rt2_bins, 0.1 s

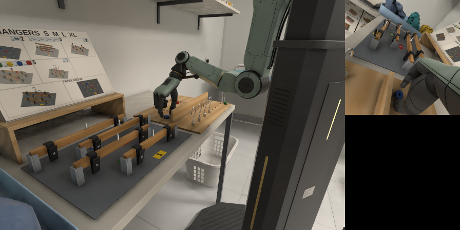R 352 243 37, 0 0 -100, -30 95 0, 21, tips 19 28 149, 20 84 150, 8 52 89, -13 48 80. Base. Camera -430 551 346, 86 -37 -36, -39 -92 2

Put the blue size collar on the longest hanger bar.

0 128 128 125 128 128 128 208 128 128 128 128 128 128 128 128 128 128 128 128 128 128 128
